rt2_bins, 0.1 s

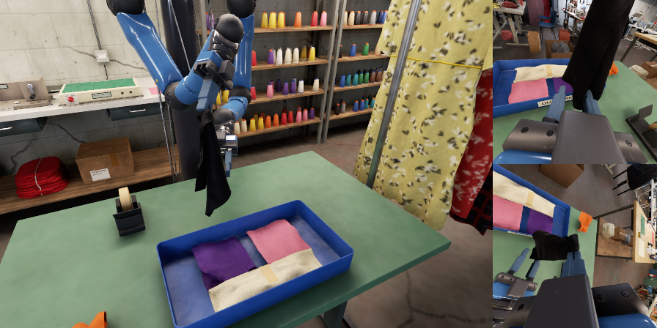R 616 -122 353, 51 -51 -69, 26 -68 69, 2. L 609 -94 166, 86 -39 -33, -41 -91 0, 35. Base. Camera 1226 -292 548, -79 36 -49, 42 91 -1

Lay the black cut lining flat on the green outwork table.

0 128 128 128 128 128 128 247 129 128 128 128 128 128 168 128 128 128
